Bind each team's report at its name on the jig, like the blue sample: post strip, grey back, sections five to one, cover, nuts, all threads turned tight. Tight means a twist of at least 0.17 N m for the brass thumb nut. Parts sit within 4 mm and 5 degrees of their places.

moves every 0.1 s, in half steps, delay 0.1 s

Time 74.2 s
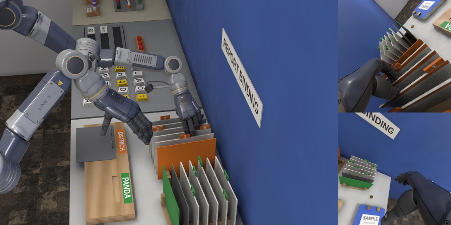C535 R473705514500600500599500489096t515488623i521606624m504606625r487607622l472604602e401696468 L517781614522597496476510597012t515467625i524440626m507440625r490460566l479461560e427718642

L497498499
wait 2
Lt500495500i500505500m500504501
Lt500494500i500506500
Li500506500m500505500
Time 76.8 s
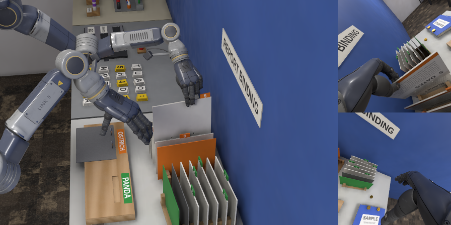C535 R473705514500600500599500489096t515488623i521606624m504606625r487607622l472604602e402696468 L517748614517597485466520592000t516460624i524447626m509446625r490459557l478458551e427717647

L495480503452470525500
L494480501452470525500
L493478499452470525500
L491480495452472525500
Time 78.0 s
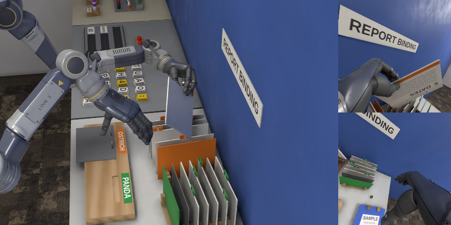C535 R473705514500600500599500489096t515488623i521606624m504606625r487607622l472604602e402696468 L512734608508539408407535507000t515460624i523446626m507446625r490457556l478458551e410734638

L470488484450478531500
L467490483450478531500
L464490482451478533500
L460492482451478533500
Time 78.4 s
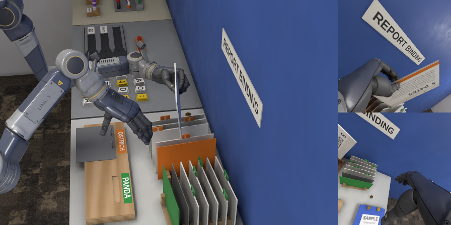C535 R473705514500600500599500489096t515488623i521606624m504606625r487607622l472604602e401696468 L507730604520507402402510481000t516460624i523446626m508447625r490457556l478458551e396742632

L455494482451478533500
L451496482451480533500
L445500482451480533500
L438506483453480532500
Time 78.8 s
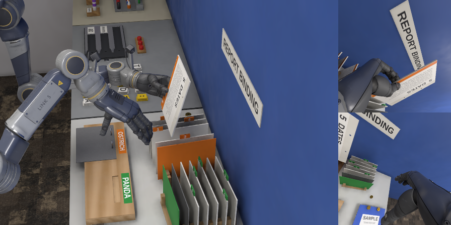C535 R473705513500600500599500489096t515488623i521606624m504606625r487607622l472604602e402696468 L498728600537479410408476468000t516460624i523446626m508447625r490457556l478458551e378746629

L433510486454482534500
L430514489454482534500
L423520493456482533500
L417526498458484532500
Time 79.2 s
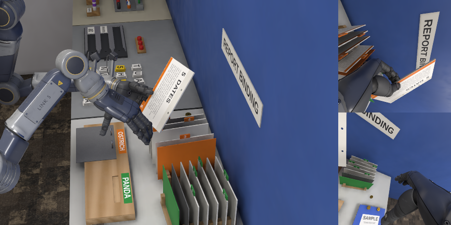C535 R473705513500600500599500489096t515488623i521606624m504606625r487607622l472604602e402696468 L485730598557463427424443469000t516460624i523446626m508447624r490457556l478458551e357745630

L411532505461484530500
L407540510463484529500
L403548516466486530500
L403552520471486527500
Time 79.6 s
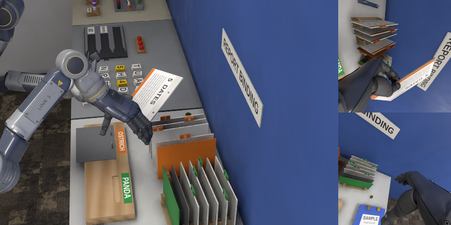C535 R473705514500600500599500489096t515488623i521606624m504606625r487607622l472604602e402696469 L466738599575461447444420480000t516460624i523446625m508448624r490457556l478458551e335737629

L406558526476488525500
L407564532478488524500
L410566539482488522500
L414570542485488523500
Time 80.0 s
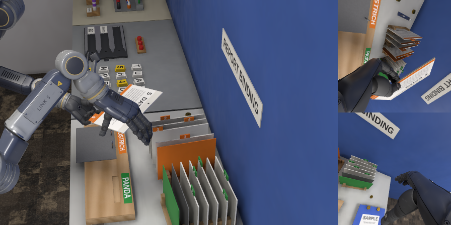C535 R473705513500600500599500489096t515488623i521606624m504606625r487607622l472604602e402696469 L446750605587469462463407492000t516460624i523446625m508448624r490457556l478458551e318724637

L417572545488488521500
L420574546490488520500t503475489m497510496
L424574544492486520500
L428578544493484523500
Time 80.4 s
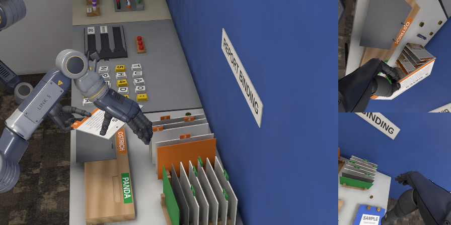C535 R473705514500600500599500489096t515488623i521606624m504606625r487607622l472604602e402696469 L428767615594481472480402499000t516460624i523446625m507448624r490457556l478458551e316713660

L436580542496482524500m500508496
L447576541499480525500
L467560529501480524500
L486542513501482520500
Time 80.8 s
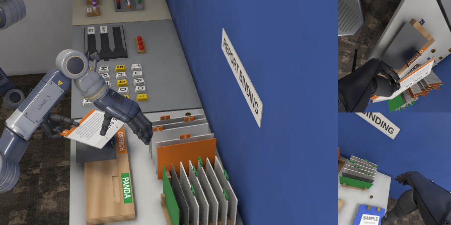C535 R473705514500600500599500489096t515488623i521606624m504606625r487607622l472604602e402696469 L415785625599498486498400501000t515461624i523446625m505448625r490457556l478458551e314709660

L497520504
L498506501499498503500
L498500501
hold
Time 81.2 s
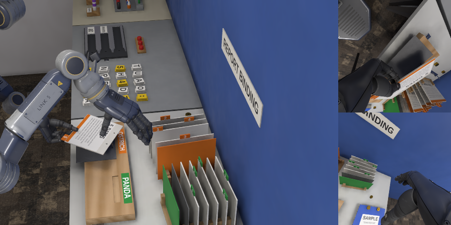C535 R473705513500600500599500489096t515488623i521606624m504606625r487607622l472604602e402696469 L413791627600507494507400501000t515461624i523446625m506448625r490457556l478458551e310711648

L499498503501500497500
L504500503502498490500
L512502501502494481500
L521502498501488470500
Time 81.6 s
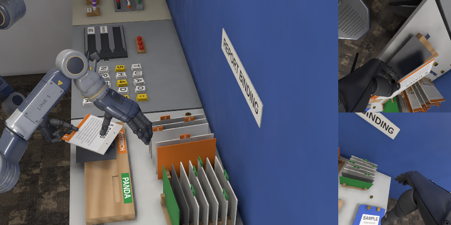C535 R473705514500600500599500489096t515488623i521606624m504606625r487607622l472604602e402696469 L413791628600504495504400500000t516461624i523446625m506448625r490457556l478458551e311711651

L524500495503480465500
L507494492504468476500
L487488491505460496500
L477490493507462514500
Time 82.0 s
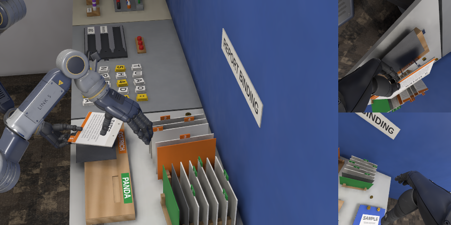C535 R473705514500600500599500489096t515488623i521606624m504606625r487607622l472604602e402696469 L417790627598484510484401497000t516461624i523446625m506448625r490457556l478458551e318720651

L478494495507470528500t502475489i498512495
L488500497504480527500e478488419
L496502500503488521500e494496443
L501502502502494513500
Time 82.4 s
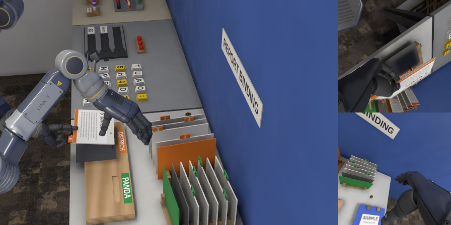C535 R473705513500600500599500489096t515488623i521606624m504606625r487607622l472604602e402696469 L413790627595498532501400490000t515461624i523447625m506447625r490457556l478458551e312718631

hold
hold
hold
hold
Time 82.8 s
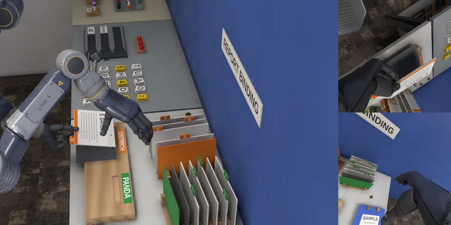C535 R473705514500600500599500489096t515488623i521606624m504606625r487607622l472604602e402696469 L414790627594504535508401490000t515461624i523447625m506447625r490457556l478458551e312718627

hold
L497500504
L498502505
hold
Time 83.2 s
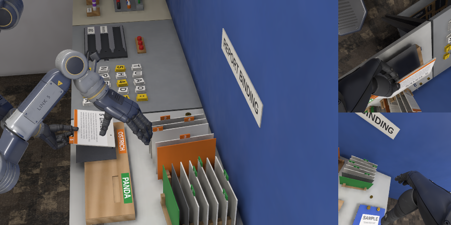C535 R473705513500600500599500489096t515488623i521606624m504606625r487607622l472604602e402696469 L413790627594503535507401490000t515461624i523447625m506447625r490457556l478458551e312717627

hold
hold
L501508497498500501500
L503516496496500502500
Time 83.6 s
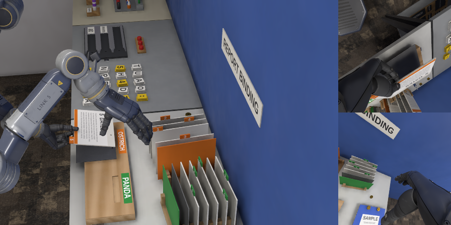C535 R473705513500600500599500489096t515488623i521606624m504606625r487607622l472604602e402696469 L413791627594504535507401490000t515461624i523447625m506447625r490457556l478458551e312718627

L502518499496500502500
L501516502
L499514503
L496510502
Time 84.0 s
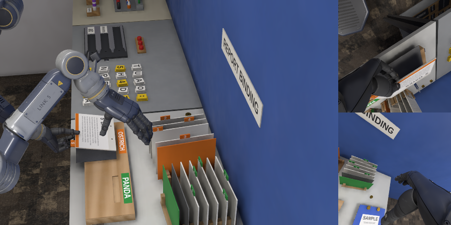C535 R473705513500600500599500489096t515488623i521606624m504606625r487607622l472604602e402696469 L414795627594505535509401492000t515461624i523447625m506447625r490457556l478458551e313719626

L498506501
L499506498
L498506501
L498506505
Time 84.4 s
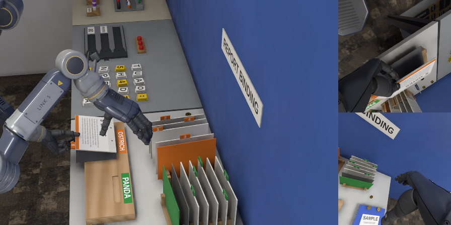C535 R473705513500600500599500489096t515488623i521606624m504606625r487607622l472604602e402696469 L414796626594505535509401492000t515461624i523447625m506447625r490457556l478458551e314720627

L498512505
L498520501
L498524501t501475488m500507496
L498522501
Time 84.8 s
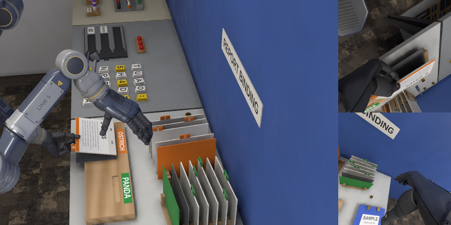C535 R473705513500600500599500489096t515488623i521606624m504606625r487607622l472604602e402696469 L414800627594505535509401492000t515461624i523447625m506447625r490457556l478458551e315722627

L498512501
hold
hold
Lt501481492i498509496m499507497
L496500502t500494498i500503499m500502499
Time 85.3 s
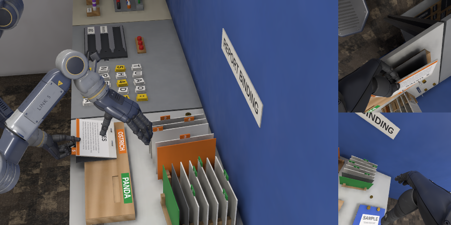C535 R473705513500600500599500489096t515488623i521606624m504606625r487607622l472604602e402696469 L414802627594505535509401492000t515460624i523447625m506446625r490457556l478458551e317724628

L494500501t500501500i500499500m500499500
L488500499t500502500i500498500m500498500
L484502499t500503500i500497500m500496500
L479506499t500503500i500497500m500496500
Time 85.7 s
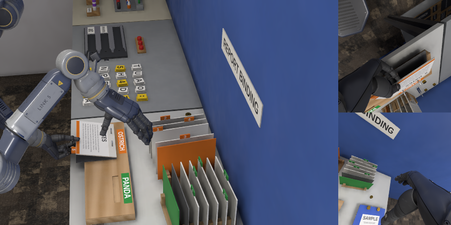C535 R473705513500600500599500489096t515488623i521606624m504606625r487607622l472604602e402696469 L413802626594505535509401492003t515463624i524444626m506445625r490457556l478458551e316723628

L472506498t500503500i500496500m500496500r500500503l500502504
L465504497i500496499r500501504l500501503
L460502495i500498500r500502507l501502506
L460500495497500499500r500501504
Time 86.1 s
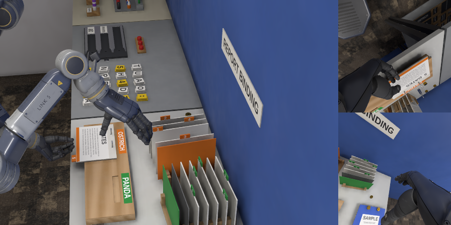C535 R473705513500600500599500489096t515488623i521606624m504606625r487607622l472604602e402696469 L407803626594505535509401492011t515466624i524440625m506440625r490458559l478460554e315722630

L474494497483500497500i500501500r500500503l500500503e487482533
L495484504467500496500r500500502l500500502
L528464513460504491500l500500502
L559444520463510483500r500500502
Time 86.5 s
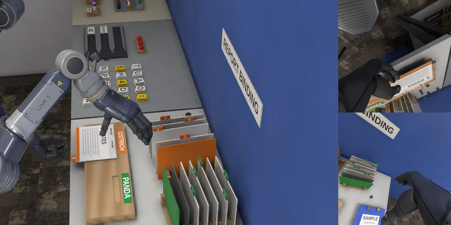C535 R473705513500600500599500489096t515488623i521606624m504606625r487607622l472604602e402696469 L403801625594509533506401508011t515466624i524440625m506440625r490459564l478460558e312718636

L581434521478512477500r500500502
L593432522498512477500r500501501
L596436520514512473500r500501501
L596440518524512473500e536538509
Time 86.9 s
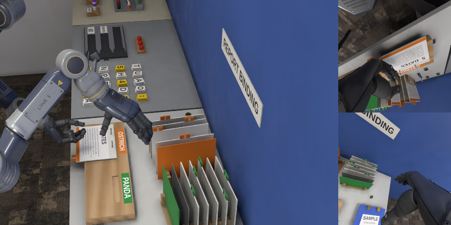C535 R473705514500600500599500489096t515488623i521606624m504606625r487607622l472604602e402696469 L422786630597497524492402520011t515466624i524440625m506440625r490459565l479461559e313717645

L594444514532512474500e543544506
L592448515537510471500
L587452515541508471500
L584458513546508471500
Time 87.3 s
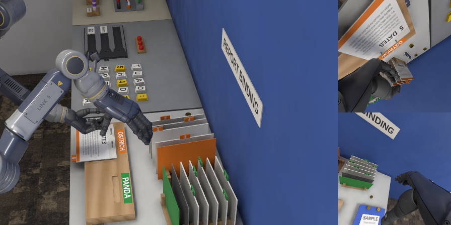C535 R473705513500600500599500489096t515488623i521606624m504606625r487607622l472604602e402696469 L443774632595471511471404497011t515466624i524440625m506440625r490460566l479461559e322726646

L581462512549508472500
L578464509551508473500
L572468507551508473500
L569472509554506474500
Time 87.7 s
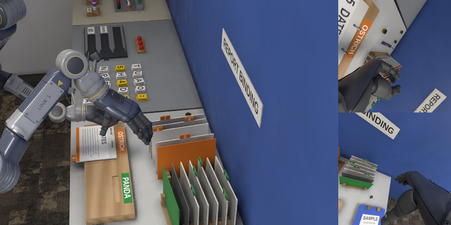C535 R473705514500600500599500489096t515488623i521606624m504606625r487607622l472604602e402696469 L461765633587451491451420465011t515466624i524440625m506440625r490460566l479461559e336735646

L564476509554506474500
L559478507555508476500
L553480503553508476500
L546482504551506477500
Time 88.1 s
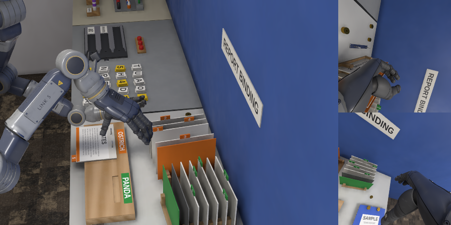C535 R473705514500600500599500489096t515488623i521606624m504606625r487607622l472604602e402696469 L475759634575444464435451441011t515466624i524440625m506440625r490460566l479461559e350742643

L539486503546506480500
L532488502541506484500
L527492500538506486500
L524494499538506486500
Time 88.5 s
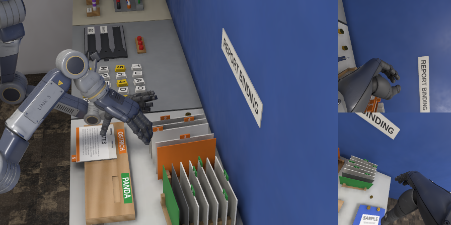C535 R473705514500600500599500489096t515488623i521606624m504606625r487607622l472604602e402696469 L483756633564449443427483434011t515466624i524440625m506440625r490460566l479461559e363746632

L526494498542506486500e587494442
L531492500548508484500e595488471
L534492501551510482500
L533492499555510480500
